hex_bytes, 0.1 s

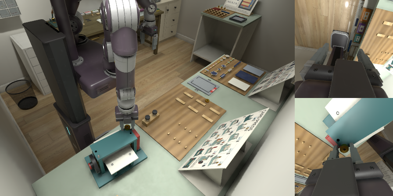R -60 673 509, 0 100 1, -99 0 -15, 37. L 31 532 1053, 0 100 0, 70 0 -71, 94. Base. Camera 1679, 3 69 72, 100 -5 0

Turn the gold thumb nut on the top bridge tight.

8028027FB7FB80157D9AB800800800800800800000800800800
